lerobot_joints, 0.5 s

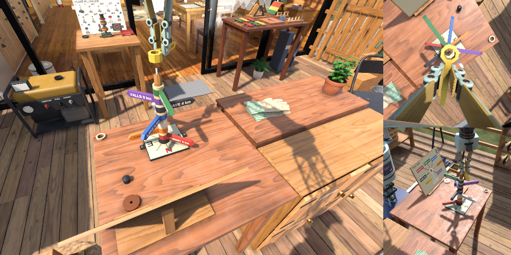R joints 1 42 70 0 68 43, 951 -24 403, 0 0 -100, 70 71 0, 13. Torso joints 148. Base. Camera 350 144 617, 66 -32 -68, -41 -91 3
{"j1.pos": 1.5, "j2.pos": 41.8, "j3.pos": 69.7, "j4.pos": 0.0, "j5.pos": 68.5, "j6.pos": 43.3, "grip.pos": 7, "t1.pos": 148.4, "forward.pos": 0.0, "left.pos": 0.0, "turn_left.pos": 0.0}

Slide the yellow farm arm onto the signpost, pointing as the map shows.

{"j1.pos": 1.5, "j2.pos": 43.2, "j3.pos": 72.9, "j4.pos": 0.0, "j5.pos": 63.8, "j6.pos": 43.8, "grip.pos": 0, "t1.pos": 148.4, "forward.pos": 0.0, "left.pos": 0.1, "turn_left.pos": 0.0}
